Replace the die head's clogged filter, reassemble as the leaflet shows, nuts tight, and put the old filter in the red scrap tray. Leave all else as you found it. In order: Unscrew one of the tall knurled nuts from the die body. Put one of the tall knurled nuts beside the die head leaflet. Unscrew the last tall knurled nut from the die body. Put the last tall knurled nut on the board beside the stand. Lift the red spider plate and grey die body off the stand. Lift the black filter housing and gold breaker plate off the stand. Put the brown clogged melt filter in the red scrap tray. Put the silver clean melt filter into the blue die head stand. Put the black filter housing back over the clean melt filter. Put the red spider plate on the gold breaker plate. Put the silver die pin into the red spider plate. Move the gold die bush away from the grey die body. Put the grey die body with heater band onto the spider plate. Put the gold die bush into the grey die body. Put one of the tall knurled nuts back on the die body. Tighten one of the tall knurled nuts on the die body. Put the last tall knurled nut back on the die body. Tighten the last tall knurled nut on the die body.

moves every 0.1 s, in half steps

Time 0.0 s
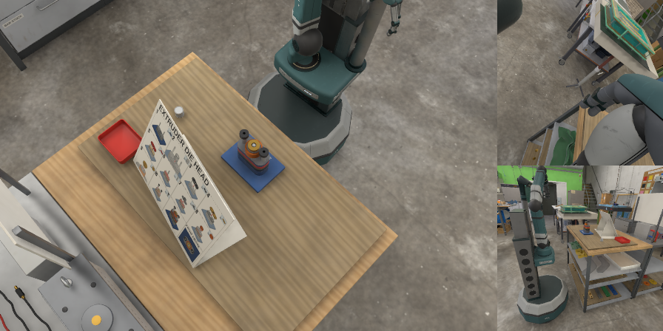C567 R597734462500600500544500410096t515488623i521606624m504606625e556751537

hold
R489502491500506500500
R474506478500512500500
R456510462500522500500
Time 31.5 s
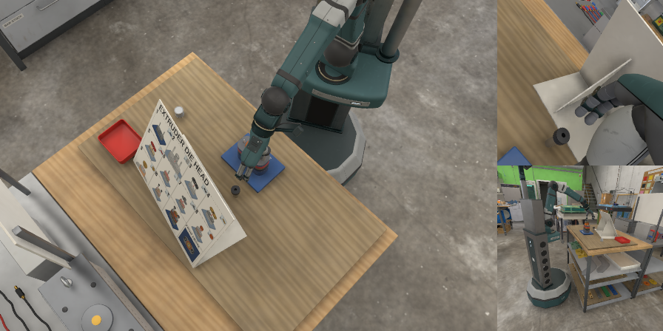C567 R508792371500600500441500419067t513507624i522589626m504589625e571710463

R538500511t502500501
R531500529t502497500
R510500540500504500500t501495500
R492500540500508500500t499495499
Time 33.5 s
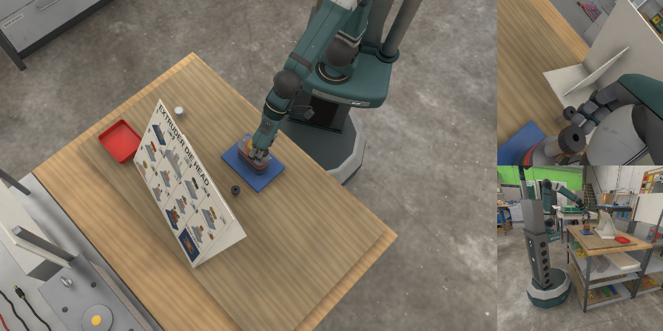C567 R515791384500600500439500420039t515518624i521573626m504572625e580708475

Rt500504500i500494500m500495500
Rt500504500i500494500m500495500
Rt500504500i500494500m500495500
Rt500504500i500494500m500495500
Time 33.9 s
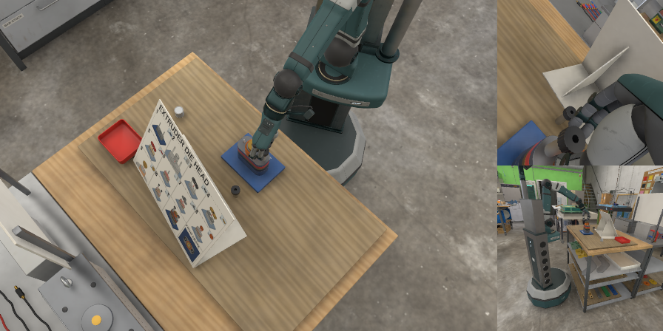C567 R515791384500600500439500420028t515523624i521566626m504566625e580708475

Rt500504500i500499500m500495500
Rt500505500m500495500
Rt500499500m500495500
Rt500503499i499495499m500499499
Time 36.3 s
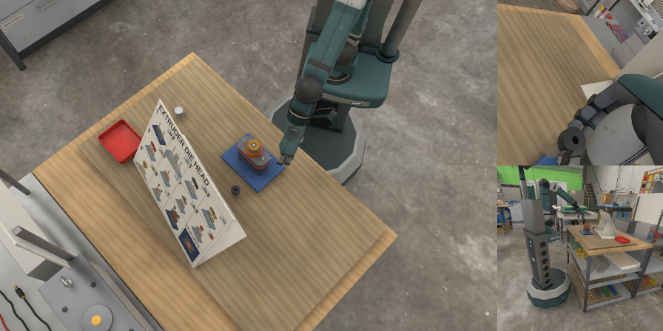C567 R536799382500600500454500411022t515525624i521563626m504562625e583708480

R575578499500484500500
R558578500498488499500
R540572500498492499500
R521554500
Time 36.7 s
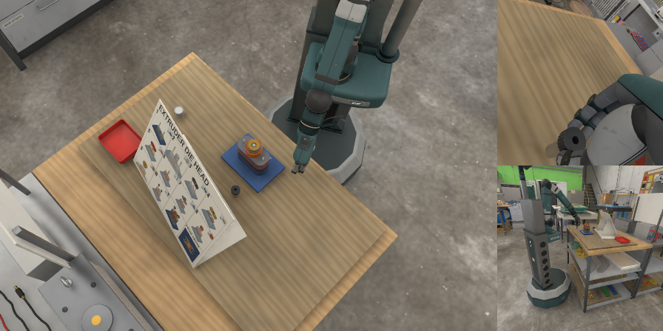C567 R546815382500600500461500408022t515525624i521563626m504562625e581708475

R508530499500498500500
R503512500
hold
hold
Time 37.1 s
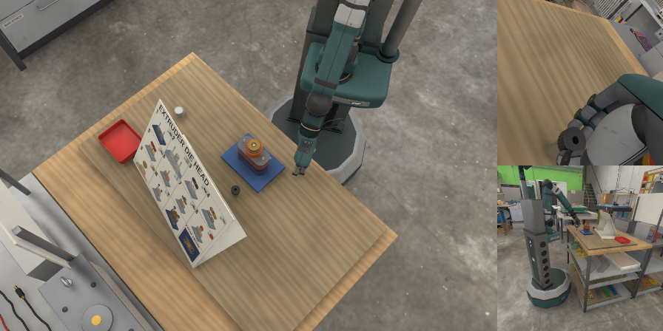C567 R547817382500600500462500408022t515525624i521563626m504562625e580708473

hold
R500500500t500508498i500494498m500498499
R500502500t500501500i500499500m500499500
R500500500t500498500i500502500m500502500
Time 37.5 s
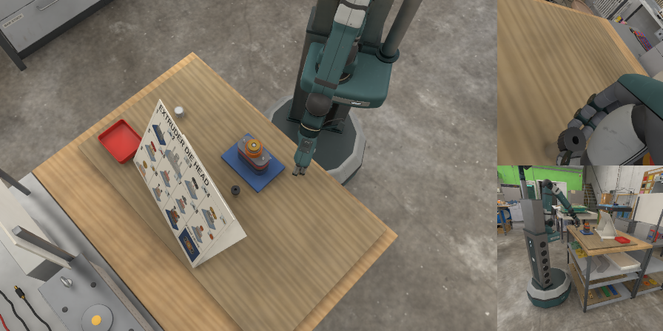C567 R547817382500600500462500408024t515524624i521564626m504562625e580708473

R500496500t500496500i500504500m500504500
R498480499t500490500i500513500m500514500
R496460499500502500500t500478500i500525499m500522500
R477442502500508500500t500476500i500528499m500527500
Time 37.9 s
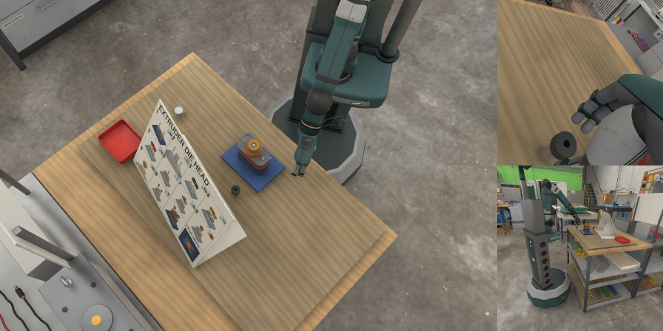C567 R546812382500600500461500408056t515510625i521582626m504579625e581708475

R454430505500514497500t500484500i500519500m500521500
R430434508500522497500i500508500
R412446514500526497500m500504500
R401458520498528499500
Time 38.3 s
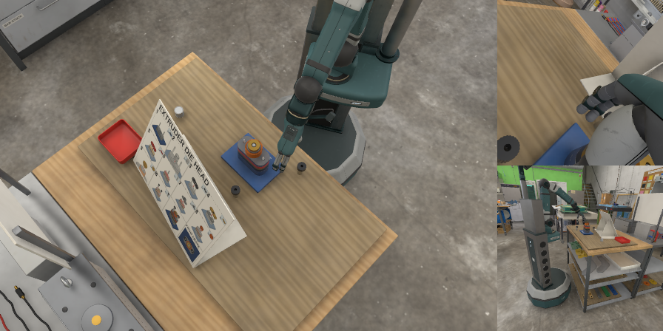C567 R531799384502600499446500416082t515498625i521595626m504595625e583708479

R398464526498530499500
R402470531498530499500
R407474534498526499500
R426482531500520500500
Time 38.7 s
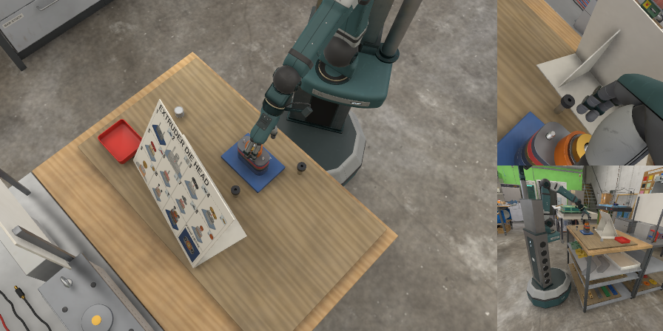C567 R512792389503600497431500428082t515498625i521595626m504595625e581708477

R448488524500514500500
R471494515
hold
hold
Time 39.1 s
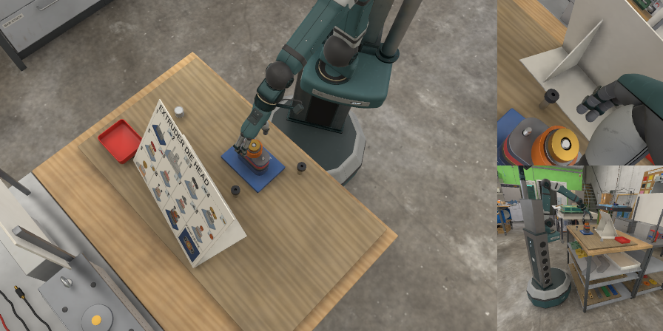C567 R508791392503600497428500431082t515498625i521595626m504595625e580708476

hold
hold
hold
R500520500t500504500i500496500m500495500
R498540499
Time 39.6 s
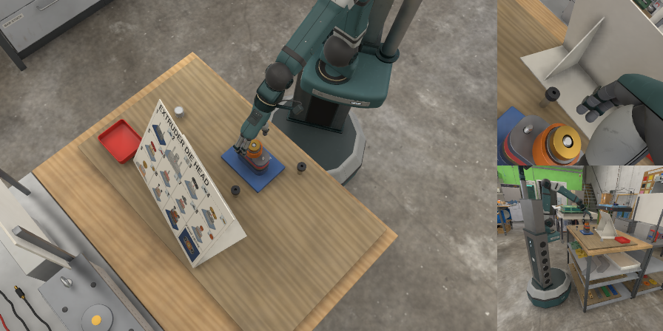C567 R507794392503600497428500431078t515500625i521593626m504593625e580708476

R498560499i500496500m500495500
R500570500t500504500i500496500m500495500
R500562500i500496500m500495500
R500546500497502500500t500504500i500496500m500495500
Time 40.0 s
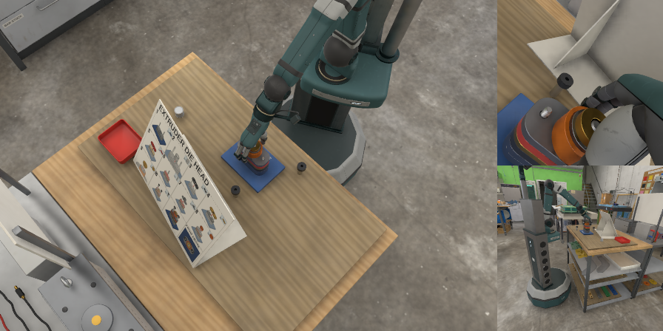C567 R507807391503600497428500431068t515504625i521588625m504587625e576708471

R502524501t500504500i500495500m500495500
R500508500500500500500i500495500m500495500
Rt500504500i500495500m500495500
Rt500504500i500495500m500495500
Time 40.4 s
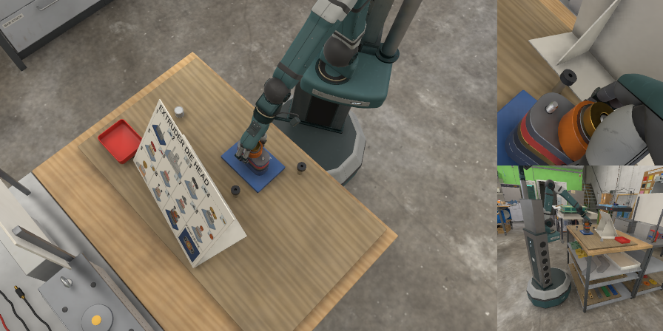C567 R507809391503600497427500431058t515508625i521582625m504581626e574709470

Ri500495500m500495500
Rt500504500i500495500m500500499
Rt500504500i500501500
Rt500504500i500501500m500501500
Rt501507499i500494499m500496499
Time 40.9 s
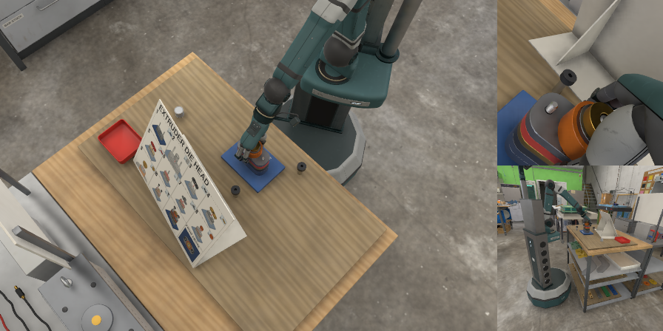C567 R507809391503600497427500431054t515512625i521581626m504582625e574709470

Rt502523496i499482497m500489498
Rt503537490i499472493m500484496
Rt503541488i499471493m500484496
Rt504542487i499470492m501483496
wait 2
Rm500483496
R502498501
R502494501
R500488503
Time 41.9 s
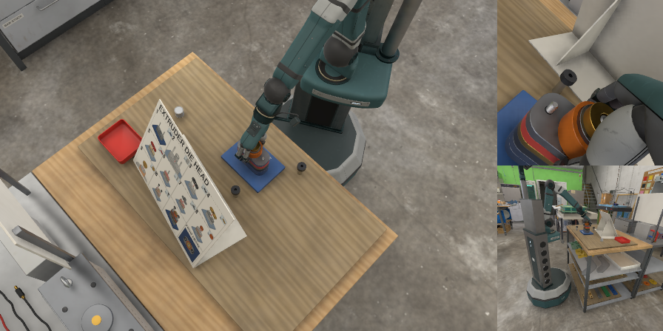C567 R507809391503600497427500431049t515515624i521579625m504579625e574709470

R500480503
R500474500
R500474500
hold
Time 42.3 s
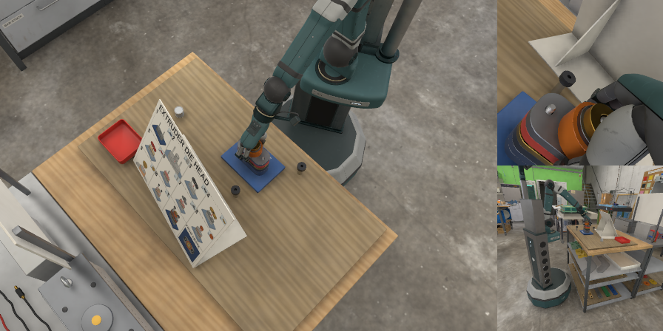C567 R507807391504600497427501431049t515515625i521579625m504579626e575709471

hold
R499474502
hold
hold
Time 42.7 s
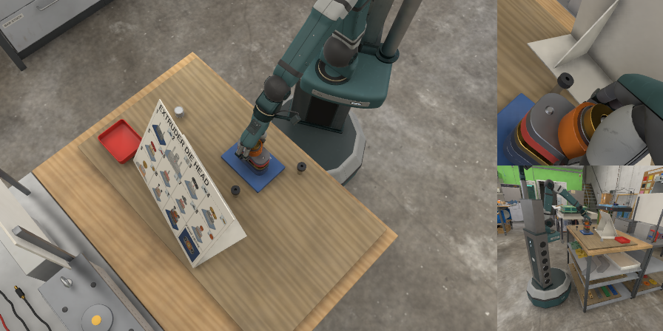C567 R507806391504600497427500431049t515514625i521579625m504579626e576708472

R499474502
R499462502
R500450503
R502448501
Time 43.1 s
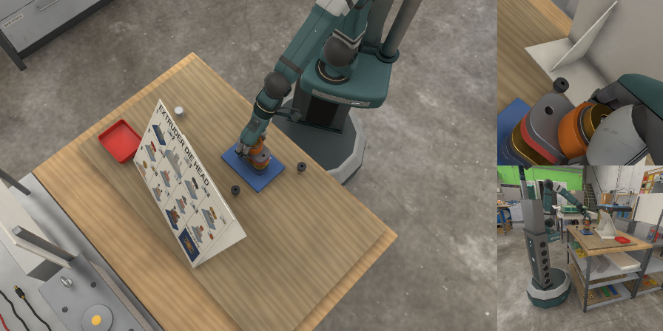C567 R507801392503600497427500431049t515514625i521578625m504579626e578708473

R500452500
R500462503
R499476502
hold
